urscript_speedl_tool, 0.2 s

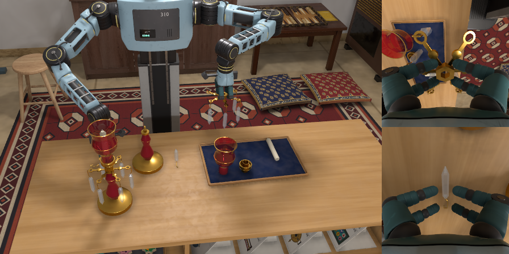R -347 1078 1148, 0 100 -1, 29 0 -96, 21, tips 19 -19 110, 19 19 109, -19 19 109, -19 -18 109. L 136 855 1265, 0 100 5, -11 -5 99, 21, tips 19 18 109, 19 -19 109, -19 -18 109, -19 18 109. Base. Camera 1118, 0 62 78, 100 -1 0

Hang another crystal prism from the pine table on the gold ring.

speedl(in_tool([-0.002, 0.004, 0.008, 0.00, 0.00, 0.00]), a=5) # right
rq_move(208) # right
set_thumb([0.000, 0.000, 0.000]) # right
set_index([0.000, 0.000, 0.000]) # right
set_middle([0.000, 0.000, 0.000]) # right
set_ring([0.000, 0.000, 0.000]) # right
speedl(in_tool([0.000, 0.000, 0.000, 0.00, 0.00, 0.00]), a=5) # left
rq_move(241) # left
set_thumb([0.000, 0.000, 0.000]) # left
set_index([0.000, 0.000, 0.000]) # left
set_middle([0.000, 0.000, 0.000]) # left
set_ring([0.000, 0.000, 0.000]) # left
set_base([0.000, 0.000, 0.00])
